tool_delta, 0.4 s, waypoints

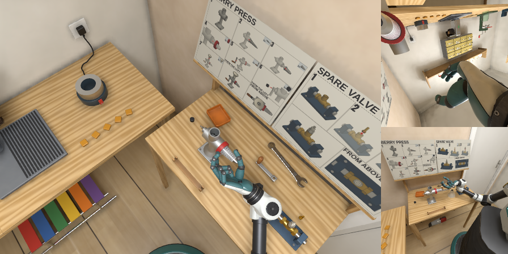R 116 832 321, -20 -60 77, -96 26 -4, 45, tips 15 16 125, 23 76 126, 6 75 125, -10 40 66, -21 39 59. Base. Camera 1968, 0 89 46, 100 0 0

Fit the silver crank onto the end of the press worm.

R496455490545515558501t500501500i500501500m500501500r499500500l501500500 B500500500
